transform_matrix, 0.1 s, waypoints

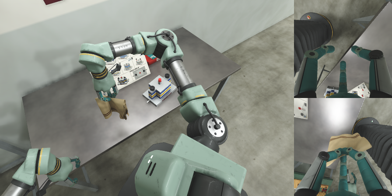R 471 -190 345, 0 -1 -100, -82 57 -1, 0, tips 0 -7 147, 5 1 146, -9 7 147. L 451 152 180, 0 -1 -100, 78 63 0, 50, tips 0 33 147, 29 -17 147, -29 -16 147. Base. Camera 80 40 913, 35 -45 -82, -83 -55 -5
right matrix: -0.573 -0.820 0.002 0.471 -0.820 0.573 -0.006 -0.190 0.004 -0.005 -1.000 0.345; gripper: 0.000; thumb: 0.000 -0.007 0.147; index: 0.005 0.001 0.146; middle: -0.009 0.007 0.147
left matrix: -0.627 0.779 -0.001 0.451 0.779 0.627 -0.006 0.152 -0.004 -0.004 -1.000 0.180; gripper: 0.050; thumb: 0.000 0.033 0.147; index: 0.029 -0.017 0.147; middle: -0.029 -0.016 0.147
base: 0.000 0.000 0.000

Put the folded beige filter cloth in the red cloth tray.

right matrix: -0.567 -0.824 -0.002 0.471 -0.824 0.567 0.002 -0.192 -0.001 0.003 -1.000 0.345; gripper: 0.047; thumb: 0.000 0.025 0.122; index: -0.032 -0.018 0.108; middle: 0.029 -0.017 0.109
left matrix: -0.627 0.779 -0.001 0.451 0.779 0.627 -0.003 0.151 -0.002 -0.003 -1.000 0.180; thumb: 0.000 0.034 0.147; index: 0.028 -0.017 0.147; middle: -0.029 -0.017 0.147
base: -0.045 -0.080 0.137
